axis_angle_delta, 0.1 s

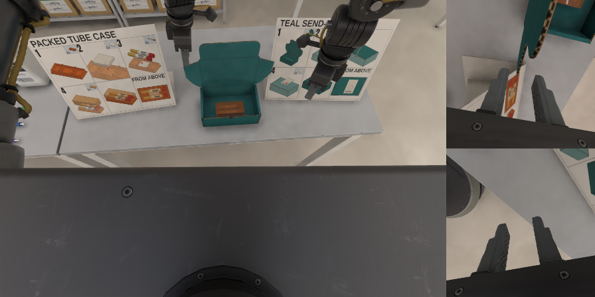R 476 -279 1005, 0 -6 -100, 87 -50 3, 30. L 610 120 1009, 0 9 -100, -100 -7 0, 30. Base. Camera 105 -1 1489, 35 0 -94, -1 -100 0

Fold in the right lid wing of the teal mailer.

right position: 4.8 3.4 0.4; rotation: -0.05 0.05 1.00 10.6
left position: 0.0 0.0 0.0
base: 0.0 0.0 0.0
